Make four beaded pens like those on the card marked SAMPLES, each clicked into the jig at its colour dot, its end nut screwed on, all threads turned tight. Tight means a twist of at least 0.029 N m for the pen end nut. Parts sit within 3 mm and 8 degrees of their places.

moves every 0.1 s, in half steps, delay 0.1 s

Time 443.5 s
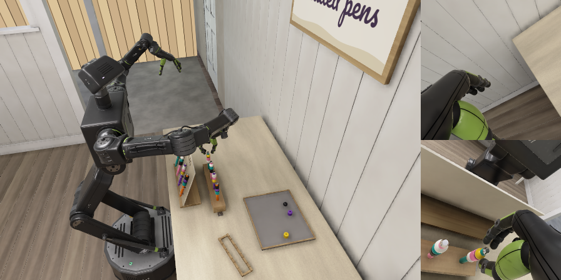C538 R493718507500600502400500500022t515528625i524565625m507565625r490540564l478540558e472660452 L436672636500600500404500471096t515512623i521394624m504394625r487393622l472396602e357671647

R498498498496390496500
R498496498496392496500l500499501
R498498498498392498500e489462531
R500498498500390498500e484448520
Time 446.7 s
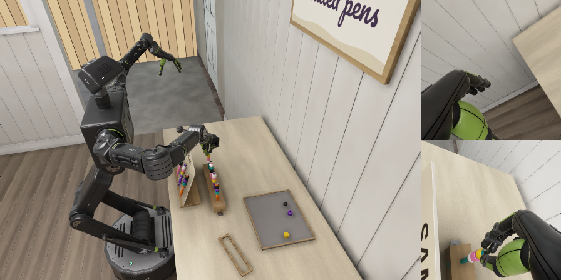C538 R492717506501600501543498590006t515536625i524557626m507557626r490540566l478539560e455653415 L436671635500600500404500471096t515512623i521394624m504394625r487393622l472396602e357671647

Rt501506498i499498499m499498499l500500499
Rt501511496i499497498m499496497r500500497l501500497
R500498498500502500500t501509497i499499498m500496498
R500500498500520500500t501507498i499498499r500500497
R498502496500546500500i499497499m500497499r500500497l500500497e500494504
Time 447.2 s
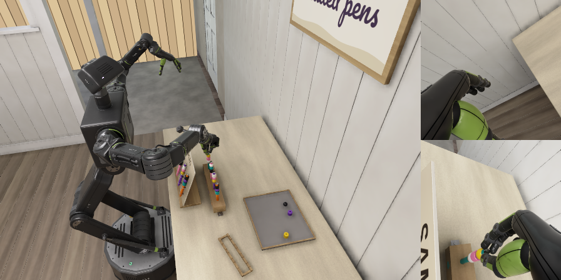C538 R492718506501600501544498590004t515537624i524556625m506556625r490540564l479539557e455653415 L436671635500600500404500471096t515512623i521394624m504394625r487393622l472396602e357671647

R494502499500566502500e509508507
R496500498500580502500i499496499r500500497e518512520
R500500498500586500500t500508498i499496499r500501498l501501498
R500500500500594500500i499495498m500496498r500501498
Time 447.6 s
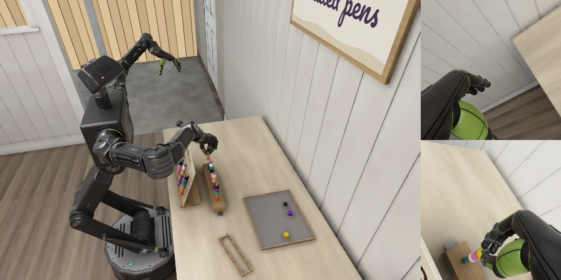C538 R492718506500600501578499562004t515537624i524556625m506556625r490540561l479539555e457653417 L436671635500600500404500471096t515512623i521394624m504394625r487393622l472396602e357671647

R500500500500604500500r500501498l501501498
R500502500500608500500r500501498l500501498e542476602
R498500500500610500500
R498500498498610502500
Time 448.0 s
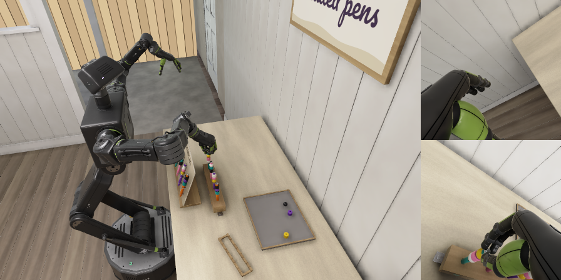C538 R492718506501600502600499492004t514537624i524555625m506556625r490541558l479540552e464650433 L436671635500600500404500471096t515512623i521394624m504394625r487393622l472396602e357671647

R498500496498610502500t501509497i499496499r499501498l500501499e525500598
R498500496498610502500e511482595
R498502498500610502500e498468591
R498500498500610502500e497480577
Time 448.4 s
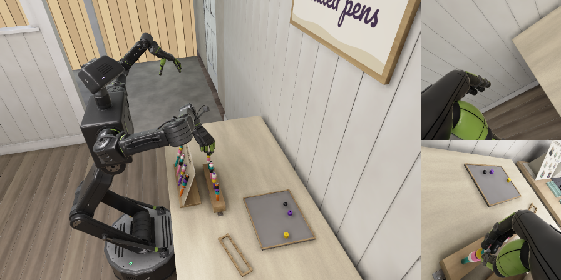C538 R492718506501600502563501422004t515537624i524556625m506556625r490542556l479542551e469647453 L436671636500600500404500471096t515512623i521394624m504394625r487393622l472396602e357671647

R498500498500610502500
R500500496500608502500
R500500496502608502500
R498500496502608502500
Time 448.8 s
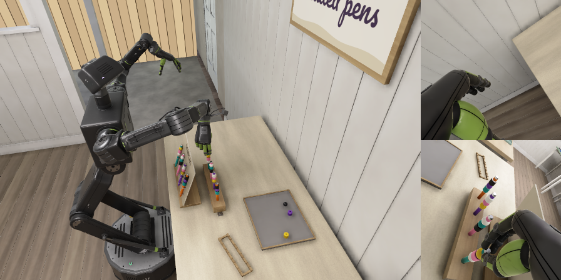C538 R492718507502600502485502401004t515538624i524556625m506556625r490542556l478542551e469648465 L436672636500600500404500471096t515512623i521394624m504394625r487393622l472396602e357671647

R498500496500608502500e508522497
R498500496500608500500
R498500496502608500500
R500500496502610502500
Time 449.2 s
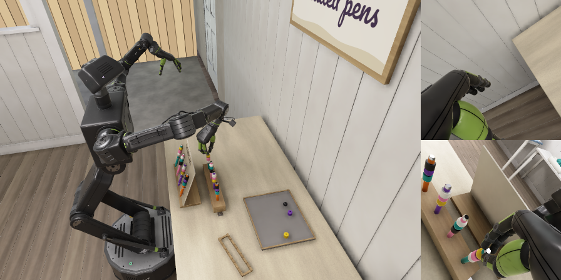C538 R492718507502600501418502442004t515538624i524556625m506556625r490542556l478542551e471652464 L436671636500600500404500471096t515512623i521394624m504394625r487393622l472396602e357671647

R500500496502608502500
R500500496502608500500
R497500494502610500500
R497500494502610500500
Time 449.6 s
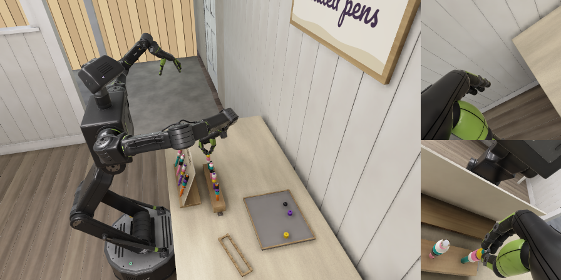C538 R493718506502600500402501520004t515538624i524556625m506556625r490542556l478542551e471654450 L436671635500600500404500471096t515512623i521394624m504394625r487393622l472396602e357671647

R498500496502610500500
R498498496502608498500
R498500496502608498500
R496500498502610500500
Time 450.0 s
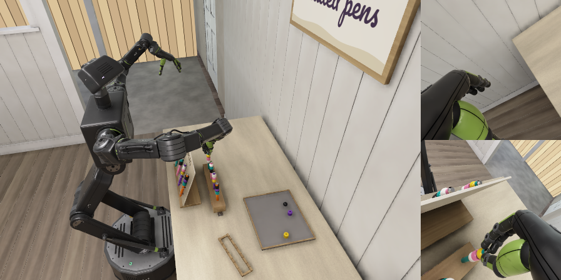C538 R493718506501600499457501590004t515538624i524556625m506556625r490542556l478542551e461648427 L436671635500600500404500471096t515512623i521394624m504394625r487393622l472396602e357671647

R496498498504604500500
R496498498504580498500
R496500498502556498500e472436523
R498500498500544500500e482460518
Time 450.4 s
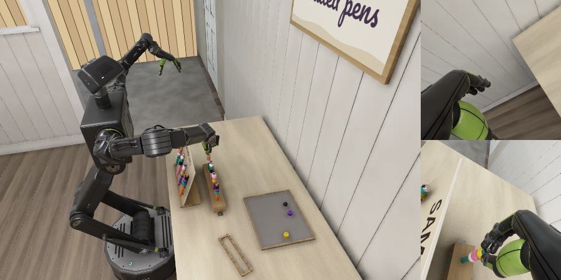C538 R492718506501600501518499598004t515538624i524556625m506556625r490542556l478542551e454637425 L436671635500600500404500471096t515512623i521394624m504394625r487393622l472396602e357671647

R498498498500530500500e491482507
hold
hold
R498500498500500500500t500508498i499495498m500497499r500501500
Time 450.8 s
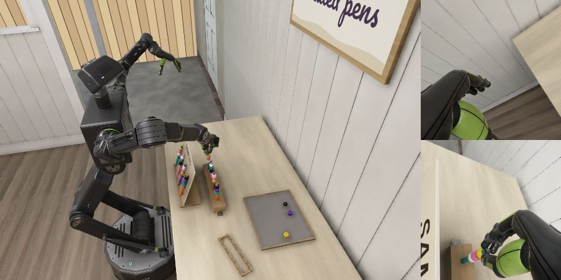C538 R492718506501600501539499592004t515538624i524556625m506556625r490542556l478542551e452631427 L436671636500600500404500471096t515512623i521394624m504394625r487393622l472396602e357671647

hold
Rt500507498
Rt500503499i499498499m500498499
R500498498500498500500t501500500i500501500m500501500r500499500
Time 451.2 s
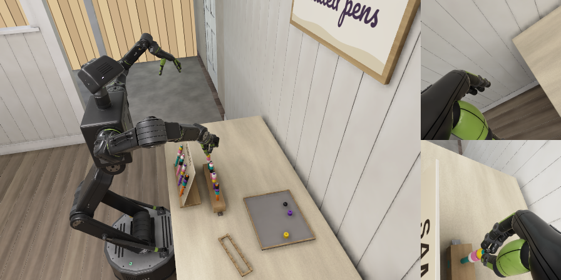C538 R492718506501600501539499592004t514537624i524555625m506556625r490543556l478542551e452631427 L436671636500600500404500471096t515512623i521394624m504394625r487393622l472396602e357671647

R500500498500478500500t500498500i500503501m500503500
R500500498500450500500t500496500i500505500m500505500
R501498494500426500500t500492500i500509500m500508500r500499502l500499501
R501498494500410500500i500507500r500499504l501498505
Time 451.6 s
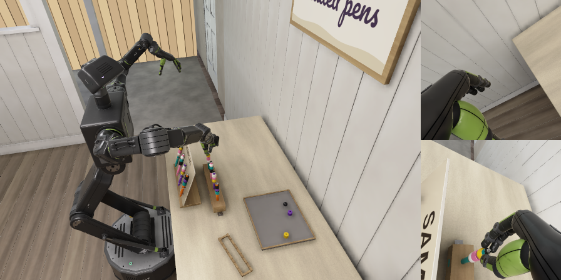C538 R492718507501600500522500598009t514535625i524558626m506559625r490542556l478542551e455640422 L436672636500600500404500471096t515512623i521394624m504394625r487393622l472396602e357671647

R500498498500400500500t501496500m500504500l500499504
R498498502500394500500i500501500r500499506l500499503
R498498502500392500500l500500502
R498500500500392500500r500500504
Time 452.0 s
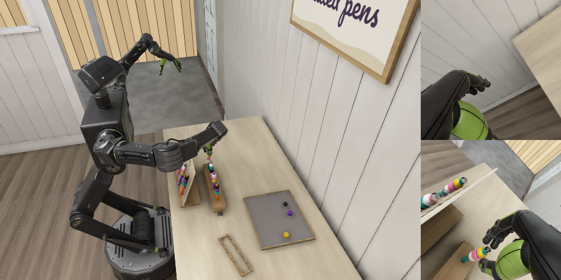C538 R493718506501600500452500588022t515529625i524565626m506565625r490540561l478540555e464656427 L436671635500600500404500471096t515512623i521394624m504394625r487393622l472396602e357671647

R498500500500390500500r500500502l500500502
R498498498498390498500r500500502e527504600
R498498498498390498500l500500502
R498498500498390498500
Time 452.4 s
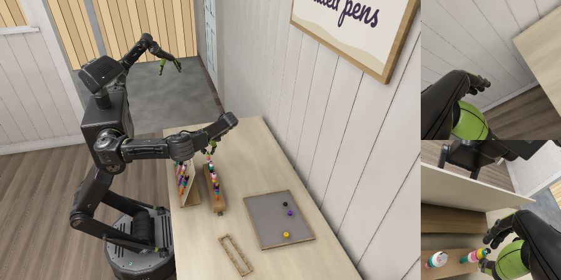C538 R493718506501600502403500526022t515529625i524565625m506565625r490540565l478540557e471660446 L436672636500600500404500471096t515512623i521394624m504394625r487393622l472396602e357671647

R498500500498390498500e503480582
R500498498498392496500l501500501
R500496496498392496500e493470545
R498498496498392498500
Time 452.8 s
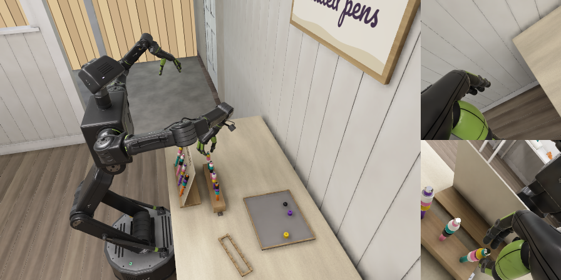C538 R492718507500600502415501447022t515529625i524565625m506565625r490540566l478540559e472657462 L436672636500600500404500471096t515512623i521394624m504394625r487393622l472396602e357671647

R498498498498390498500l500499501e486456522
R498498498498390498500
R498496496500390498500e487460489
R498498498500392500500
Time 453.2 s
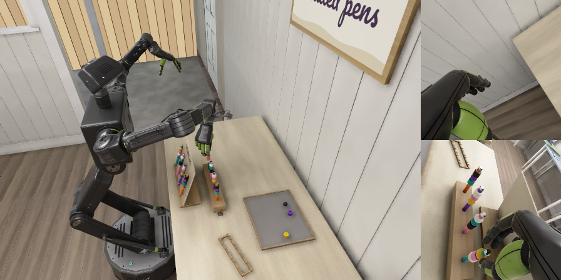C538 R492718507501600501481501402022t515529625i524565625m506565625r490540566l479539560e470649466 L436671636500600500404500471096t515512623i521394624m504394625r487393622l472396602e357671647

R498498496500394498500
R498498496500392498500
R498498496500392500500
R498498496500392500500
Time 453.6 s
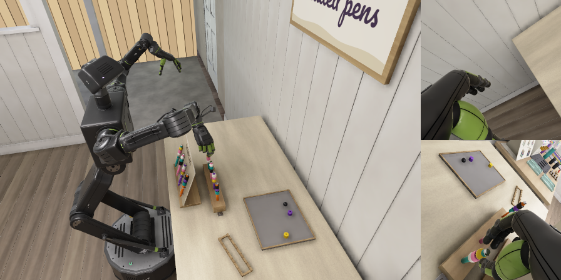C538 R492718507501600501558500419022t515529625i524565625m506565625r490540566l479539560e468643457 L436671636500600500404500471096t515512623i521394624m504394625r487393622l472396602e357671647

R498498496500392500500
R498498496500392500500
R500498496500392500500
R500498496500392500500
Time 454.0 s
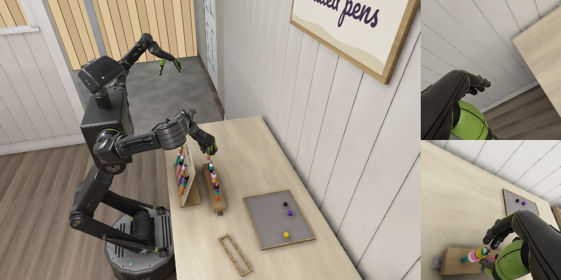C538 R492718506500600501599500486022t515529625i524565625m506565625r490540566l479539560e464644437 L436671635500600500404500471096t515512623i521394624m504394625r487393622l472396602e357671647

R500498496502400498500e462522416
R500498496502412500500
R500498496502422500500
R502498496502428500500
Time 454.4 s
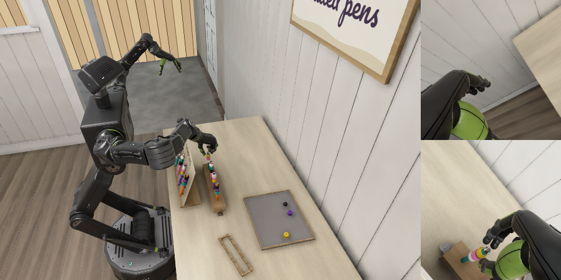C538 R492718506501600500582499557022t515529625i524565625m506565625r490540566l479539560e457648420 L436671635500600500404500471096t515512623i521394624m504394625r487393622l472396602e357671647

R504498498502434500500
R504496498502448500500
R502496498502472500500
hold
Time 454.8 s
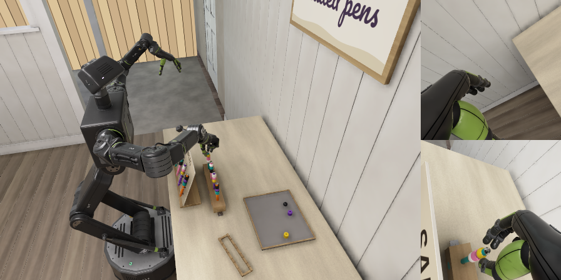C538 R492718506501600501544498590022t515529625i524565625m506565625r490540566l479539560e455653415 L436671635500600500404500471096t515512623i521394624m504394625r487393622l472396602e357671647

hold
Rt500505500i500495500m500496500
Rm500495500
Rt500505500i500495500
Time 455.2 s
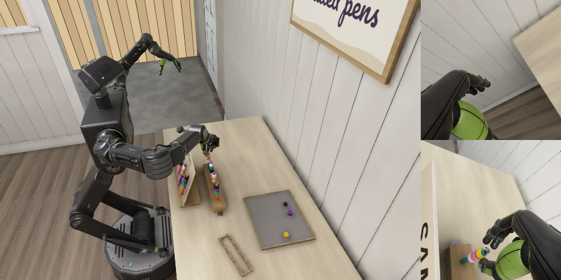C538 R492718506501600501543498590020t515529625i524564625m506565625r490540566l479539560e455653415 L436671636500600500404500471096t515512623i521394624m504394625r487393622l472396602e357671647

Rt500505500i500495500m500495500
Rt500505500i500495500m500495500
Rt500505500i500495500m500495500
Rt500501500i500499500m500495500
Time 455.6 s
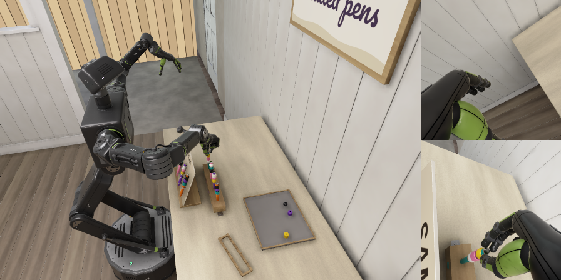C538 R492718506501600501543498590008t515536625i524558626m506558625r490540566l479539560e455653415 L436671635500600500404500471096t515512623i521394624m504394625r487393622l472396602e357671647

Rt500502499i499498499m500499500
Rt500507498i499496499m500498499r500500499l500500499
Rt501510497i499495498m500498498r500500497l501500497
R498500498500502500500
R498500498500524500500t501509497i499495498m500497498r500500497e500494502
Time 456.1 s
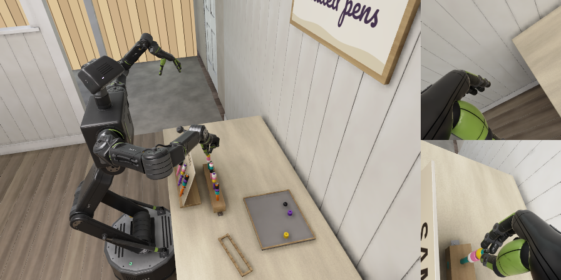C538 R492718506501600501543498590004t515537625i524556626m506556625r490540564l479539558e455653415 L436671635500600500404500471096t515512623i521394624m504394625r487393622l472396602e357671647

R496502496498550500500r500500497l501500497e502498504
R496502498498566502500t501509497m500496498e511510509
R498502498500578502500i498494498r500500497
R498500498502586500500r500500497l500500498
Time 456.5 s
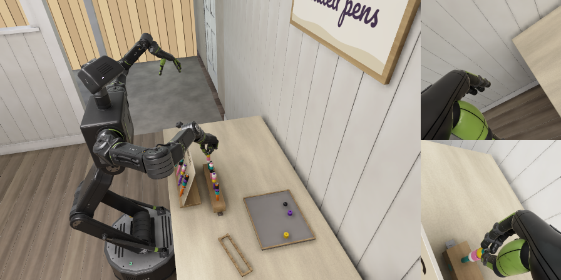C538 R492718506500600500574500567004t515538624i524556625m506556625r490540561l479539555e456653416 L436671635500600500404500471096t515512623i521394624m504394625r487393622l472396602e357671647

R498500500500596500500l500500498
R498502500500604500500r500501498l500501498
R498502502500610500500e542476604
R498502500498612502500
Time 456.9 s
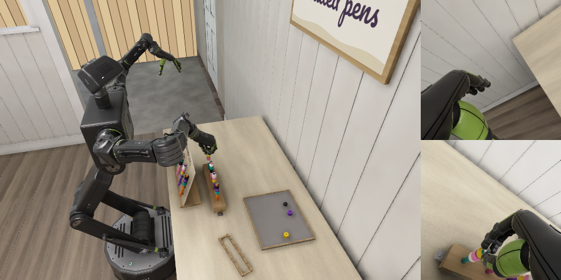C538 R492718506501600502600499501004t515538624i524556625m506556625r491540558l479540553e463651428 L436671635500600500404500471096t515512623i521394624m504394625r487393622l472396602e357671647

R496500498498610502500r499501499l500501499
R496502498498608502500
R498502498498610502500e513490593
R496502498500612504500r500501499l500501499e500472589
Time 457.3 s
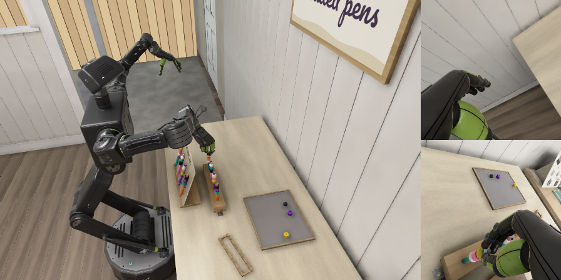C538 R492719507501600502570501428004t515537624i524556625m506556625r490541557l479541552e469649449 L436672636500600500404500471096t515512623i521394624m504394625r487393622l472396602e357671647

R496500498500610502500e495476579
R498500500500608502500
R500500498500608502500t502510497r500502499
R500502498502610502500e510528521
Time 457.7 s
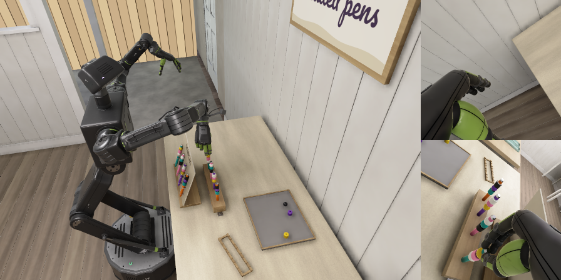C538 R492718507502600501484502401004t515537624i524556625m506556625r490542556l478542551e469648466 L436672636500600500404500471096t515512623i521394624m504394625r487393622l472396602e357671647

R500502498502608502500
R498500498502608502500
R498500496502610502500
R500500496502608502500
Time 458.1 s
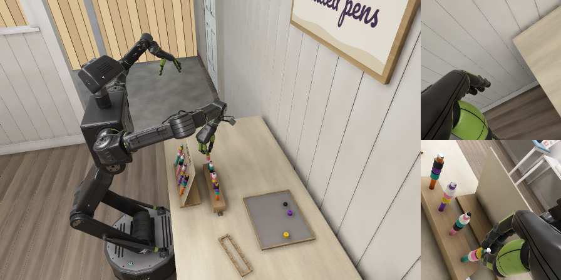C538 R492718507502600501423502436004t515537624i524556625m506556625r490543556l478542551e471652466 L436671635500600500404500471096t515512623i521394624m504394625r487393622l472396602e357671647

R500500496502608502500
R500500496502610500500
R500500496502610500500
R500500496504610500500
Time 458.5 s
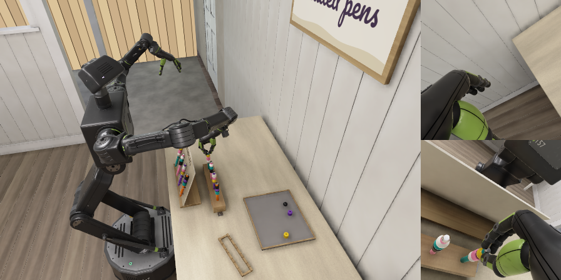C538 R493718507502600500401502511004t515538624i524556625m506556625r490543556l478542551e471655455 L436671635500600500404500471096t515512623i521394624m504394625r487393622l472396602e357671647

R500500496504610500500e471482407
R497500494502610502500
R497500494502608500500
R498500496502608500500e455480419
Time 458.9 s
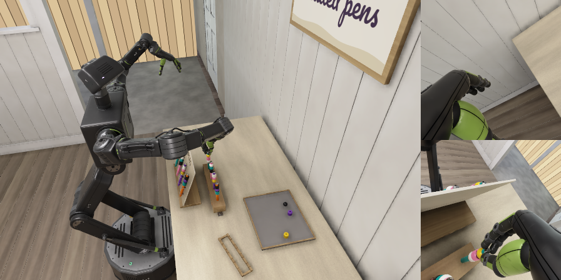C538 R493718506501600500440501580004t515538624i524556625m506556625r490543556l478542551e466651436 L436671635500600500404500471096t515512623i521394624m504394625r487393622l472396602e357671647

R498500496502608500500
R498500498504602500500
R496498498504578498500
R494500499502554498500
